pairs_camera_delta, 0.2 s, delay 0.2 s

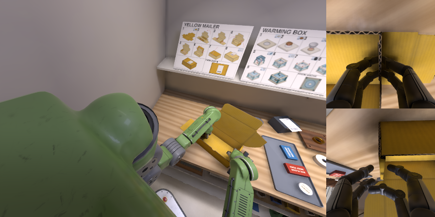R 446 277 644, 52 14 84, -68 -53 51, 30, tips 18 -23 147, 18 23 147, -18 -18 120, -18 -23 147. L 292 193 811, 6 64 77, -66 -55 51, 0, tips 19 4 145, 18 -8 144, -18 -6 145, -18 6 145. Base. Head 54 46. Camera 742, 0 -69 -72

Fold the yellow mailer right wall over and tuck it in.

R: position x=+1 y=+3 z=+4 rotation rx=-1.6 ry=-1.1 rz=+1.1 grip=+1 thumb thumb_x=+0 thumb_y=-1 thumb_z=+0 index index_x=+0 index_y=+0 index_z=+0 middle middle_x=+0 middle_y=-1 middle_z=-4 ring ring_x=+0 ring_y=+0 ring_z=+0 | L: position x=+0 y=+0 z=+1 rotation rx=-0.1 ry=+0.1 rz=-0.1 thumb thumb_x=-1 thumb_y=-25 thumb_z=-16 index index_x=+1 index_y=+43 index_z=-40 middle middle_x=+1 middle_y=+39 middle_z=-30 ring ring_x=+1 ring_y=-36 ring_z=-24 | base forward=+0 left=+0 turn_left=+0.0
